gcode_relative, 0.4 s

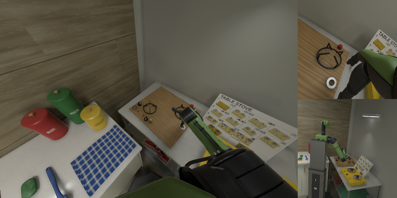R 378 -383 997, 0 0 -100, 40 -92 0, 96, tips 15 -12 123, 23 102 125, 6 106 125, -10 40 66. Base. Head -18 48. Camera 125 -24 1614, 64 -21 -74, -31 -95 0

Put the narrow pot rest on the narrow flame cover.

G91 G1 X-0.9 Y-0.7 Z0.0
M100 (base) 0.0 0.0 1.6
